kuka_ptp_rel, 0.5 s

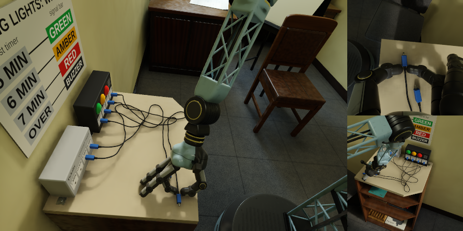R joints 36 72 32 113 18 10 -51, 598 93 8, 4 58 -81, 98 15 15, 6, tips 0 -17 156, 30 110 168, 0 13 160, -30 113 167. Torso joints 655. Camera 625 364 628, 7 -70 -71, -97 -21 11

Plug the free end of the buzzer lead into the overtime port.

PTP_REL {A1 0.75, A2 -2.77, A3 1.28, A4 2.53, A5 1.51, A6 -1.95, A7 1.79}
GRIP(0.0)
SET_thumb({thumb_x 0.0, thumb_y -0.1, thumb_z 0.9})
SET_index({index_x 0.0, index_y -9.4, index_z 5.2})
SET_middle({middle_x 0.0, middle_y 1.8, middle_z 1.7})
SET_ring({ring_x 0.0, ring_y -6.3, ring_z 3.8})
